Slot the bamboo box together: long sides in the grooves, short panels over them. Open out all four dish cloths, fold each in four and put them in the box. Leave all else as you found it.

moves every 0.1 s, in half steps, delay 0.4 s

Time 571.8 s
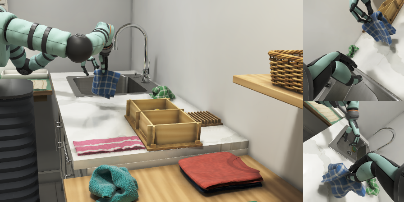C516 R448572616500600500494500600001t512529605i518542605m503543606e442537521 L426584657521598499402521504025t513480604i518442605m503442605e334582678

hold
hold
hold
hold
hold
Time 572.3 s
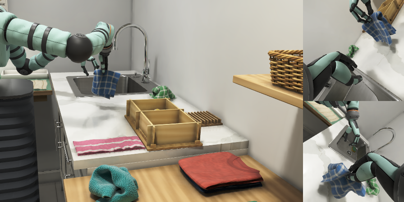C516 R448572616500600500494500600001t512529605i518542605m503543606e442537521 L426584657521598499402521504025t513480604i518442605m503442605e334582678

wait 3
R509492492502506499500
R523486484503514497500
R536480477505522497500
R546476472507528496500
R551474469508530494500
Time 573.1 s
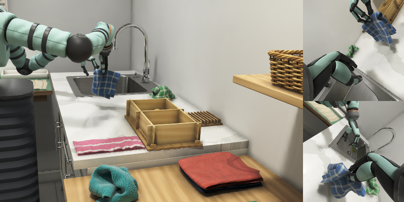C516 R449572616500600500495500600001t512529605i518542605m503543606e442536520 L426584657521598499402521504025t513480604i518442605m503442605e334583678

R551472469507530496500
R550474471507530496500
R550474471506530493500
R550474471506530493500
R550474471507530496500
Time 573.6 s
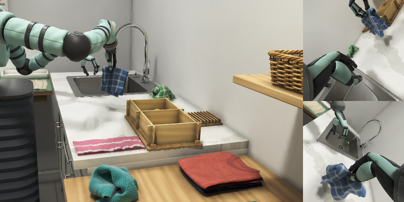C516 R461567609505600506518494598001t511529605i518542605m503543606e442533511 L426584656521598499402521504025t513480604i518442605m503442605e334583678

R550474471507528496500
R550476471506528493500
R550482471506528493500
R552490474504526493500
R553496476502524492500
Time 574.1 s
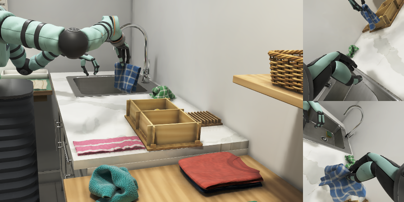C516 R475560601511599510545486588001t511529605i518541605m503543606e441530505 L426584656521598499402521504025t513480604i518442605m503442605e334583678

R553498476502522492500
R553498476502522492500
R551498475502522492500
R551498475502522492500
R553498476502522492500
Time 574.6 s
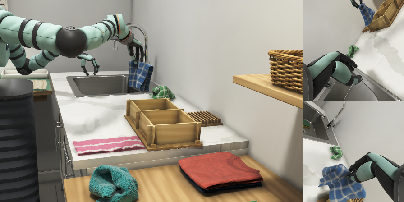C516 R491558594519598511564479574001t510529605i518541605m503543606e441530503 L426584656521598499402521504025t513480604i518442605m503442605e334583678

R553498476502522492500
R552498478502522492500
R553496476500522492500
R553496476500524492500
R550498477502524492500
